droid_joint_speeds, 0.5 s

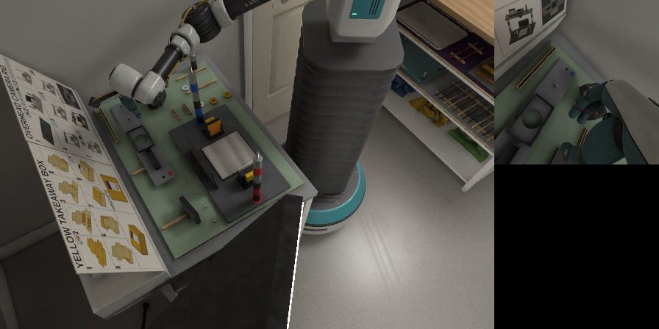R joints 9 66 69 41 -110 117, 256 -708 1007, 4 16 -99, -79 -61 -13, 33, tips 15 23 124, 23 71 125, 6 71 125, -10 40 66, -21 39 60. Torso joints 447. Base. Camera 1024 -293 1948, -52 -3 -85, -5 100 -1

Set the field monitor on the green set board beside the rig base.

[0.25, -0.21, 0.13, -0.36, 0.10, -0.60, 0.64, 0.000, 0.000, 0.000, 0.000, 0.000, 0.000, 0.000, 0.000, 0.000, 0.000, 0.000, 0.000, 0.000, 0.000, 0.000, 0.000, 0.000, 0.000, 0.000]
